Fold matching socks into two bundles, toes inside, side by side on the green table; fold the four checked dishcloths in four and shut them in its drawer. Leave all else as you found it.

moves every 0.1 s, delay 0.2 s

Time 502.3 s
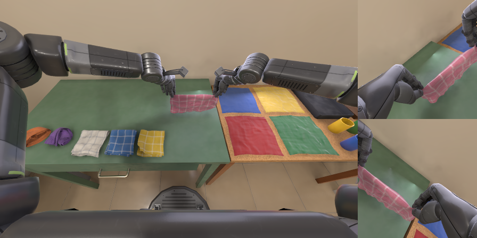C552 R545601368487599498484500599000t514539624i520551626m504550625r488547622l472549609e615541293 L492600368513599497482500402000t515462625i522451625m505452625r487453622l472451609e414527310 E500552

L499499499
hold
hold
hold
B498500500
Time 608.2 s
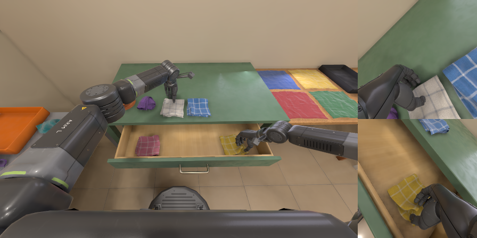C552 R587660325504596474456525586030t515525624i521569625m504569625r487570622l473572609e631558267 L493630391500597474502474403035t515478625i521429626m504428625r488427621l472426609e444566317 E500552

R499502499
hold
hold
hold
Rt500506500i500496500m500495500r500495500l500495500
hold
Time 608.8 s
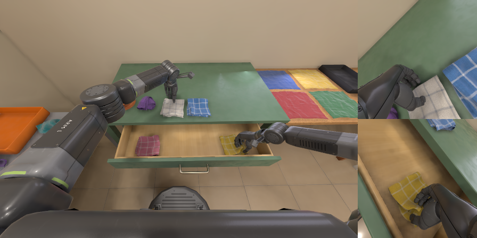C552 R587662325504596473455526585030t515525624i521569625m504569625r487570622l473572609e631559268 L493630391500597474502474403035t515478625i521429626m504428625r488427621l472426609e444566317 E500552

Rt500505500i500495500m500495500r500495500l500495500
Rt500504500i500495500m500495500r500495500l500495500
Rt500504500i500495500m500495500r500495500l500495500
Rt500504500i500495500m500495500r500495500l500496500
Rt500504500i500495500m500495500r500495500l500496500
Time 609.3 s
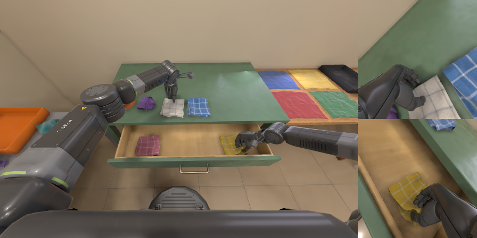C552 R587662325504596473455526585014t515532624i521562625m504561625r487562622l473564609e631559268 L493630391500597474502474403035t515478625i521429626m504428625r488427621l472426609e444566317 E500552

Rt500504500i500495500m500495500r500495500l500496500
Rt500504500i500495500m500495500r500494500l500496500
Rt500505500i500495500m500494500r500494500l500496500
Rt500505500i500494500m500494500r500494500l500496500
Rt500506500i500494500m500494500r500494500l500496500
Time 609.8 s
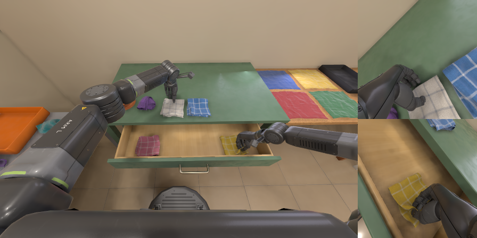C552 R587662325504596473455526585002t515538625i521555626m504554626r487553622l473558609e631559268 L493630391500597474502474403035t515478625i521429626m504428625r488427621l472426609e444566317 E500552

Rt500507499i500492498m500494499l500495500
Rt500507499i500495499m501497499l500494500
Rt501518494i499490497m501494497
Rt503529488i498485494m501491495
Rt504535483i497480491m501488493
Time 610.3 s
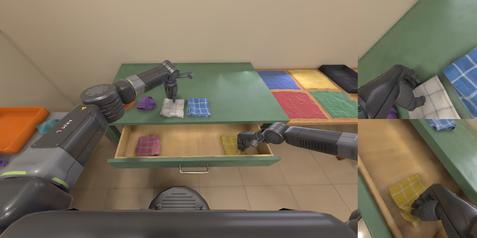C552 R587662325504596473455526585000t515538626i522552626m504551627r487547622l473550609e631559268 L493630391500597474502474403035t515478625i521429626m504428625r488427621l472426609e444566317 E500552

Rt504536483
hold
Rm502488494
R500499499
hold
hold
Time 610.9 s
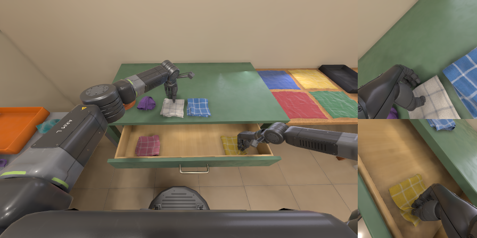C552 R587662325504596473455526585000t515538626i522551626m502550627r487547622l473549609e631559268 L493630391500597474502474403035t515478625i521429626m504428625r488427621l472426609e444566317 E500552

R499499499
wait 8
R500498499499500499500
R501498498498500498500
R502498498497500498500
R503498497497500498500
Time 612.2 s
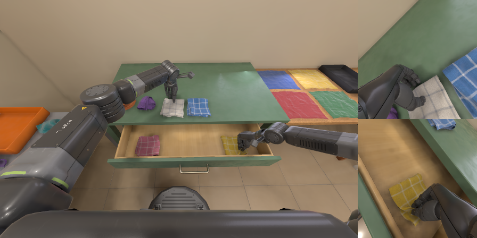C552 R587662324505596472455528585000t515538626i522551626m501550627r487547622l473549609e630559268 L493630391500597474502474403035t515478625i521429626m504428625r488427621l472426609e444566317 E500552

R504498497496500498500
R505499496496500498500
R505499496496500497500
R504499496496500497500
R504499496496500497500
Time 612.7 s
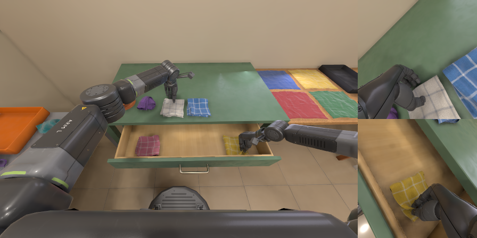C552 R590662323509593466456535583000t515538626i522551626m501550627r487547622l473549609e630559269 L493630391500597474502474403035t515478625i521429626m504428625r488427621l472426609e444566317 E500552

R504500496496500498500
R505501496496500498500
R505501496496500498500
R504502495496500498500
R503501496497500498500
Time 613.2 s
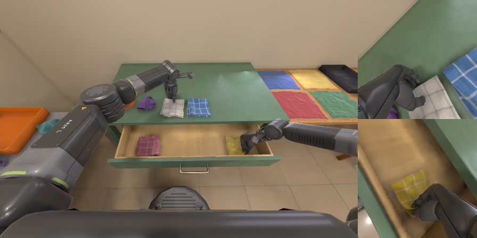C552 R593662321513590458458543580000t515538626i522551626m501550627r487547622l473549609e630559271 L493630391500597474502474403035t515478625i521429626m504428625r488427621l472426609e444566317 E500552

hold
R500499499
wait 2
R499499499t504532486i497483493m503491495r500501500l499501500
R499500499499500500500t502517493i499497498m502498497r500506500l499506501
R500499497498500500500t500500497i499506499m501508499r500509500l499510501
R501498496497500499500t500494499i499510500m501509499r500512500l500511500
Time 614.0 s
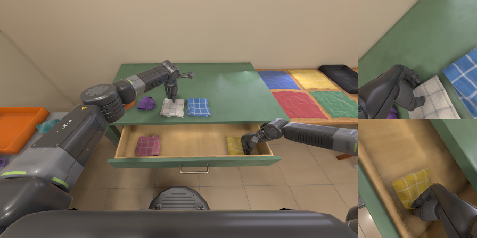C552 R594663320514589456458546579000t515539626i523552626m502551626r487549622l472551609e629559271 L493630391500597474502474403035t515478625i521429626m504428625r488427621l472426609e444566317 E500552

R502494496t500491499i498509499m502510499r500509500l500509500
R501491496499500499500t500493501i499506500m501506500r500506500l500505499
R500488497i499502500m501502500
R500487499t500500501
R499486500500499500500t500501500i500499500m500499500
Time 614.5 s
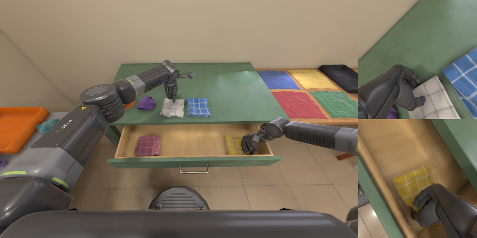C552 R595660318515587453459548577016t515531625i521562625m504562625r487562622l472563609e630558270 L493630391500597474502474403035t515478625i521429626m504428625r488427621l472426609e444566317 E500552

R498487500501499500500
R497488501501499501500
R497488501502498501500
R497489501e501494499
R497491501501498500500
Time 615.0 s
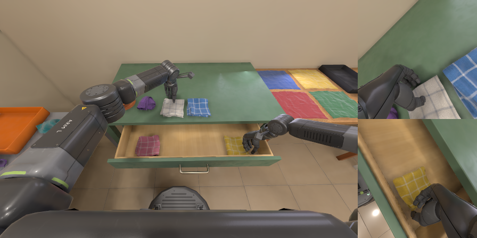C552 R594655319515588455457547577014t515532624i521561625m504561625r487562622l472563609e631556268 L492630391500597474502474403035t515478625i521429626m504428625r488427621l472426609e444566317 E500552

R497494501
hold
hold
hold
R496495501502496501500
R491490503503492502500
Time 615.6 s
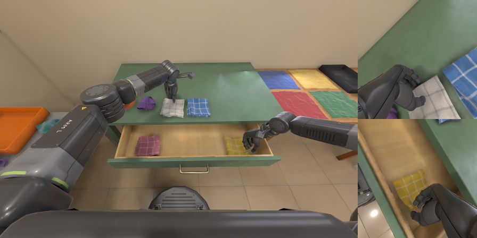C552 R593652320515589456456546577014t515532624i521561625m504561625r487562622l472563609e631554268 L493630391500597474502474403035t515478625i521429626m504428625r488427621l472426609e444566317 E500552

R487486505504489503500
R486485505504487503500
R485485506504486502500
R485484506505485502500
R484484507505485503500
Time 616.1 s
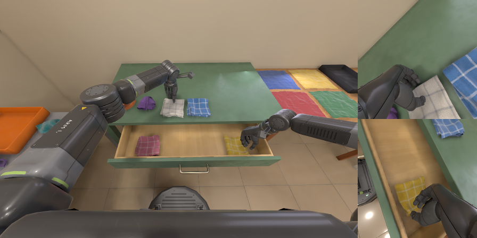C552 R589648322518591464442540571014t515532624i521561625m504561625r487562622l472563609e631554268 L493630391500597474502474403035t515478625i521429626m504428625r488427621l472426609e444566317 E500552

R486485506504486503500
R487487505504488503500
R489489504503490502500
R493493502502494501500
hold
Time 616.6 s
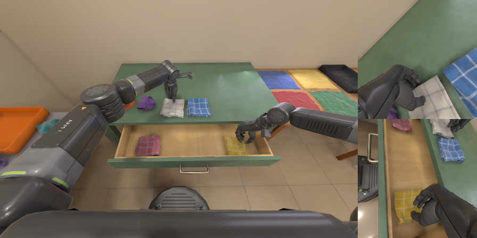C552 R582641326521595476424532557014t515532624i521561625m504561625r487562622l472563609e631553269 L493630391500597474502474403035t515478625i521429626m504428625r488427621l472426609e444566317 E500552

hold
hold
L499499500504500500500t500494500i500506500m500505500r500505500l500505500
L499499500508500500500
L499500500510501500500m500505500r500505500l500505500
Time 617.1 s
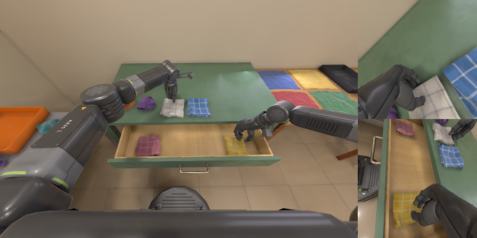C552 R581640327522595478422531555014t515532624i521561625m504561625r487562622l472563609e631553269 L493630391500597476502476403032t515477625i521430626m504429625r488428621l472427609e443566317 E500552

L498500501510501500500t501493498i500503499m500502499r500503500l500503500
L499501501510500500500t500499500i500501500m500501500
L499500501509500499500
L500500500506500499500
Lt500501500
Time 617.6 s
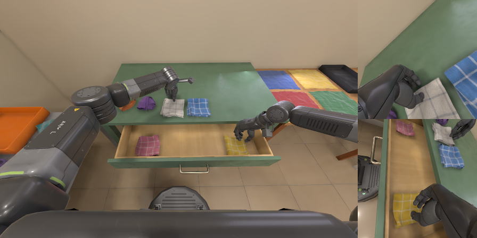C552 R581640327522595478422531555014t515532624i521561625m504561625r487562622l472563609e631553269 L493631392500600493501493400021t515471624i521435625m504434625r488434621l472432609e436568317 E500552

hold
hold
L499500498
L499503498
L498506499
L498507499
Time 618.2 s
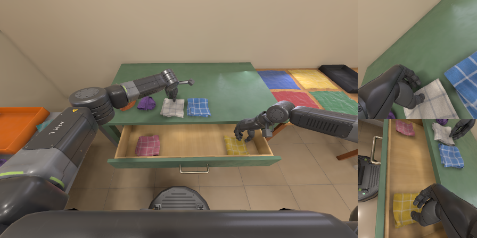C552 R581640327522595478422531555014t515532624i521561625m504561625r487562622l472563609e631553269 L493632392501600495501495400022t515472624i521435626m504434625r488434621l472432609e435569316 E500552

L499505499
L500502499
L499501499
Li500499500
hold
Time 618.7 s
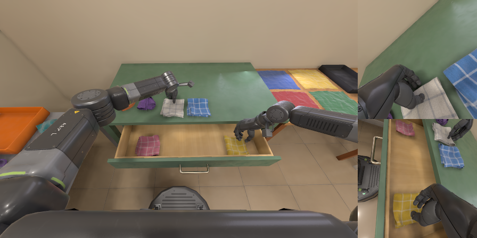C552 R581640327522595478422531555014t515532624i521561625m504561625r487562622l472563609e631553269 L493634393501600495501495400022t515472624i521435625m504434625r488434621l472432609e436570316 E500552

hold
L499501498t500495500i500505500m500505500r500505500l500505500
L499501497
L499501496t500495500i500505500m500505500r500505500l500506500
L499501496t501494500i500505500m500505500r500505500l500506500
L499501496i500505500m500505500r500505500l500506500
L498501496t501494500i500506500m500506500r500505500l501506500
L498501496t501494500i500506500m500506500r500505500l501506500
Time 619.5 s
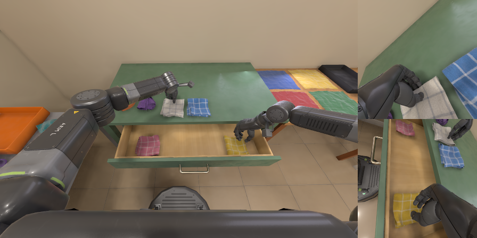C552 R581640327522595478422531555014t515532624i521561625m504561625r487562622l472563609e631553269 L493634392501600495501495400010t514467625i521441626m504441626r488441622l472440609e435570316 E500552

L498501496t501493499i500507499m500506499r500505500l500506500
L498501496t501492499i500508498m500506499r500505500l500506500
Lt501494499i500508498m500507499r500505500
Lt501495499i499504499m500502499r500505500
Lt502483494i498510496m500505497
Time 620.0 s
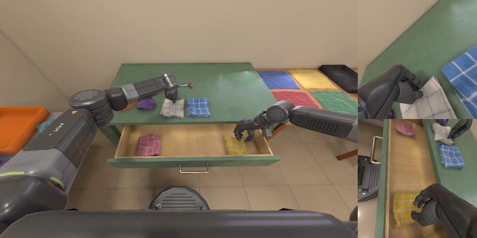C552 R581640327522595478422531555014t515532624i521561625m504561625r487562622l472563609e631553269 L493634390501600495501495400001t514463626i522446626m504448626r487449622l472450610e433570316 E500552

Lt503471489i498516494m501508496
Lt505464484i498519492m501511495
hold
Lt505464484m501512494
Li498519492
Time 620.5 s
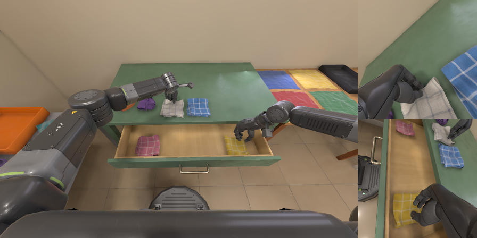C552 R581640327522595478422531555014t515532624i521561625m504561625r487562622l472563609e631553269 L493634390501600495501495400000t513463626i521449626m503448627r487453622l472451609e433570316 E500552

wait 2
L498498499498500501500
L498494499495500501500
L498490500494500501500
L499488500493500500500
L499485499493500500500
L499485497493500500500
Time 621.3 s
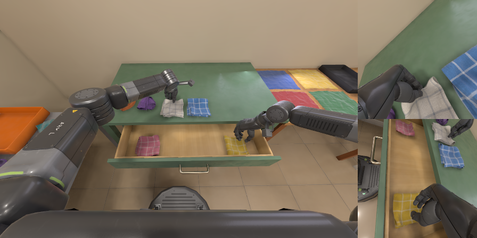C552 R581640327522595478422531555014t515532624i521561625m504561625r487562622l472563609e631553269 L492631390499599489502489401000t513462626i520449626m503447627r487453622l472451609e436568317 E500552

L499485497494500500500
L499486496494500500500
L499488495494500500500
L499490495495500500500
L500493497
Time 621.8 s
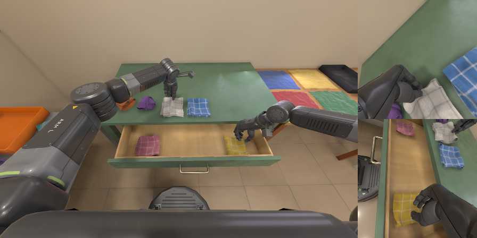C552 R581640327522595478422531555014t515532624i521561625m504561625r487562622l472563609e631553269 L492625388499597477502477403000t513462626i520449626m503447627r487453622l472451609e439564318 E500552

hold
hold
hold
R498496499500501500500t500496500i500504500m500504500r500504500l500505500 L499492497
R497493500501503501500 L499486494500500499500
R497490501501504501500 L499481493
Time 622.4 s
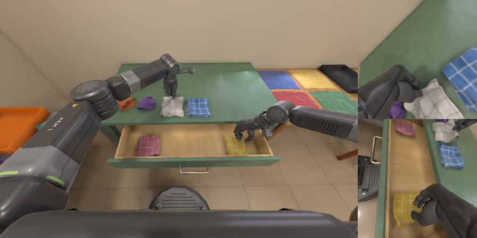C552 R581640327522595478422531555014t515532624i521562625m504561625r487562622l472564609e631553269 L493623388499596474502474404000t513462626i520449626m503447627r487453622l472451609e439563318 E500552

R496489501501504501500 L499481492
R496488503501504500500 L499480492e494489501
R496488503501505500500 L499480491e492488500
R495486504501506501500 L499481490
R495484505501507501500 L497481489500501500500
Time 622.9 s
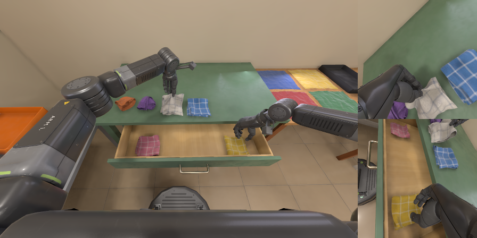C552 R580635328519596478426529561022t515529624i521565625m504565625r487566622l472568609e631551268 L493614384500597474501474403000t513462626i520449626m503447627r487453622l472451609e434558318 E500552

R494480508502507501500 L496480488501503499500
R493478511503508501500 L496479488501505499500
R492477513503509501500e499493503 L495480487501508500500
R492477514503509501500e498492505 L494483486501510500500
R492482514502509501500e498492506 L493489485500511500500
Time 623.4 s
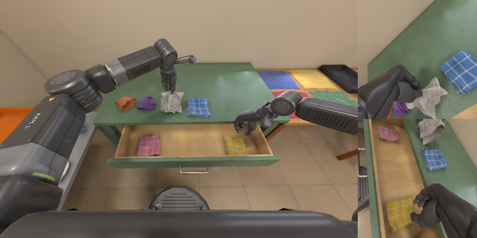C552 R577626332514597479434525571022t515529624i521565625m504565625r487566622l472568609e631549268 L492604379500597475496475403000t513462626i520449626m503447627r487453622l472451609e427554317 E500552

R493487513502508501500 L492494485500511500500
R493490512502507501500 L491498484500512500500
R493491511502506500500 L490499483500513500500
R492492511502506500500 L488499483500514500500
R492493511502506500500 L487499482500515499500
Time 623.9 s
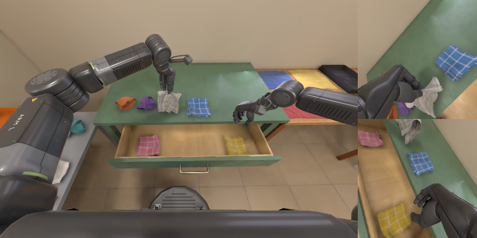C552 R573619340509598481444521580022t515529624i521565625m504565625r487566622l472568609e630547271 L488600372494597477477476406000t513462626i520449626m503447627r487453622l472451609e418554315 E500552

R493493510502506501500 L485500482500516499500
R493493510501506501500 L484500481500516500500e477500490
R493494510501506500500 L483499481500517500500
R492495511501506500500 L483499481500517500500
R492496511501506500500 L482499481500518499500
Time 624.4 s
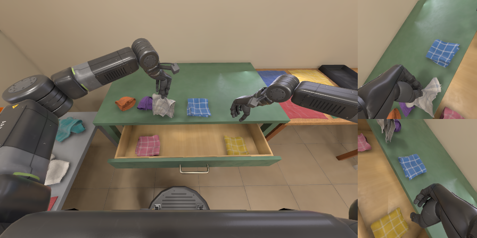C552 R570616346507598482453519586022t515529624i521565625m504565625r487566622l472568609e628546276 L481600363489597480452477415000t513462626i520449626m503447627r487453622l472451609e407555310 E500552

R492496511502505500500 L482500480500518499500
R491497512502505500500 L483500480500517500500
R490497513502506500500 L484500480500517500500
R489498514501506500500 L484500480500518500500
R489498515502506500500 L484501480500518499500
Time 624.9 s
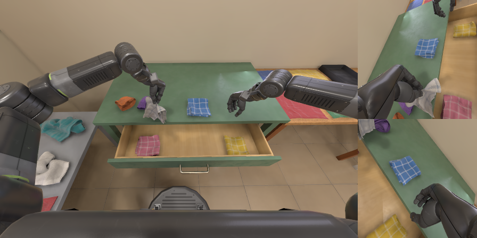C552 R566615352505599484462517591022t515529624i521565625m504565625r487566622l472568609e625545282 L473601354483597485428477434000t513462626i520449626m503447627r487453622l472451609e396557303 E500552

R487499517502507500500e487495518 L484504478500518499500
R486499519502508500500e485496519 L484508477500518500500e482503484
R484498521502508500500 L484511476500520500500e485503485
R483498521503508500500 L484513476499520499500
R482499522503507500500 L485517476499519499500
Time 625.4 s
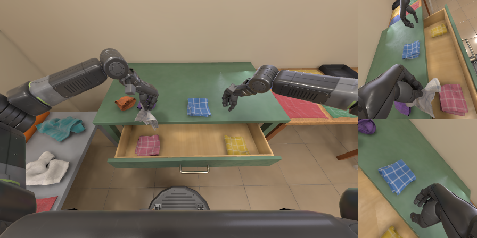C552 R559615362502599486475514596022t515529624i521565625m504565625r487566622l472568609e618544291 L464604342480598492410478463000t513462626i520449626m503447627r487453622l472451609e387559296 E500552

R482499522503507500500 L486517478500517499500
R482499521502506500500 L489517482500515500500
R482499520502506499500 L491516485500512500500
R482499520502505499500 L494516489500509500500
R483499518502505500500 L496514493500505500500
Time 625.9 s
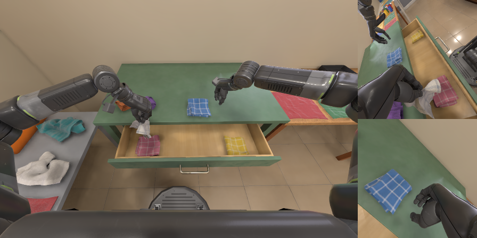C552 R551615373501599489485511598022t515529624i521565625m504565625r487566622l472568609e608545301 L458612333479598497403479489000t513462626i520449626m503447627r487453622l472451609e382563289 E500552

R483499516502504500500 L498513496500503500500
R483500515502503500500 L499512497500502500500
R483501515502503500500e479500513 L500511498500502500500
R484502514502503500500 L500511498
R484503513502503500500 L500510499500501501500
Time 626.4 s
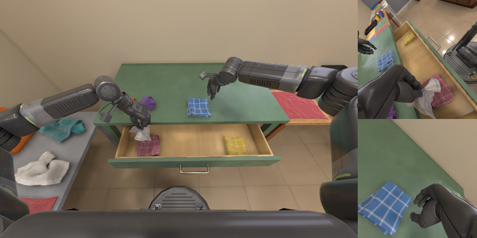C552 R542615382501600492493508599022t515529624i521565625m504565625r487566622l472568609e598546308 L456620331479598499402479497000t513462626i520449626m503447627r487453622l472451609e381566287 E500552

R484503512 L500510499
R485503512501502500500 L500510498500501501500
R486503511501502500500 L500509498
R486503509 L500508499
R487502508501501501500 L501507499
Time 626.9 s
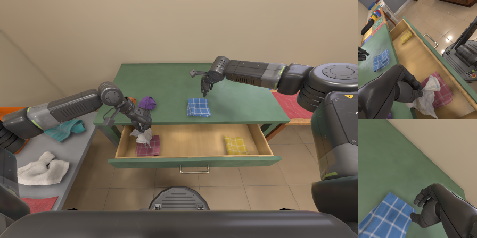C552 R534617389501600494497506600022t515529624i521565625m504565625r487566622l472568609e588548313 L456626330478598499402478499000t513462626i520449626m503447627r487453622l472451609e382568287 E500552

R492501505 L501504499
L501501499
hold
hold
hold
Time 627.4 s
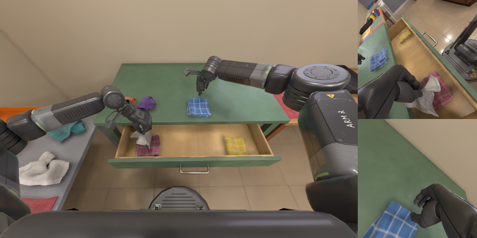C552 R530618392500600495498505600022t515529624i521565625m504565625r487566622l472568609e584550314 L456628330478598499402478499000t513462626i520449626m503447627r487453622l472451609e382569287 E500552

R501499499
R502500499 L501499499
hold
R502499499
hold
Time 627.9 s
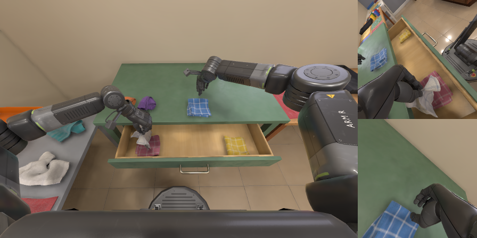C552 R530619393500600495498505600022t515529624i521565625m504565625r487566622l472568609e584550314 L456628330478598499402478499000t513462626i520449626m503447627r487453622l472451609e382569287 E500552

L501498499
hold
hold
L501499499
hold
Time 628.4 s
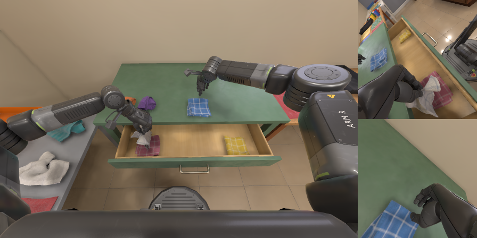C552 R530619393500600495498505600022t515529624i521565625m504565625r487566622l472568609e584550314 L456628330478598499402478499000t513462626i520449626m503447627r487453622l472451609e382569287 E500552

hold
hold
hold
hold
hold
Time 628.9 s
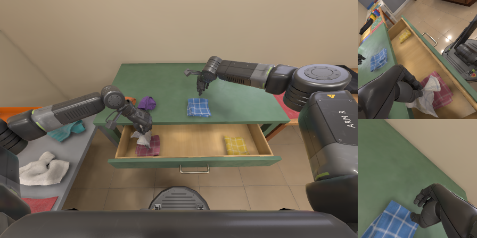C552 R530619393500600495498505600022t515529624i521565625m504565625r487566622l472568609e584550314 L456628330478598499402478499000t513462626i520449626m503447627r487453622l472451609e382569287 E500552

hold
hold
hold
hold
L506501499501500502500
L511503499
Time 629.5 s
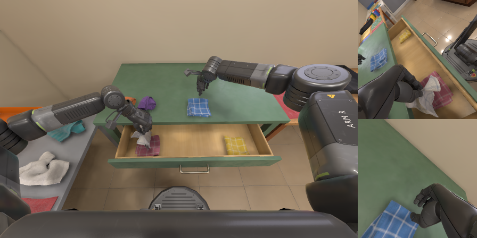C552 R530619393500600495498505600022t515529624i521565625m504565625r487566622l472568609e584550314 L456628330478598499402478499000t513462626i520449626m503447627r487453622l472451609e382569287 E500552

L515504499500500503500e510500512
L515505499500500503500
L517505499501500503500
L517506498501500503500
L517507498500500503500
